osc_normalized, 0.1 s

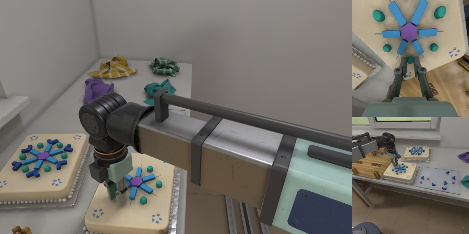R 595 297 70, 0 0 -100, -90 -43 0, 16. Base. Camera 208 379 538, 72 -44 -54, -51 -86 3

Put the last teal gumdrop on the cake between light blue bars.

[0.000, 0.000, 0.000, 0.000, 0.000, 0.000, 0.54, 0.000, 0.000, 0.000]
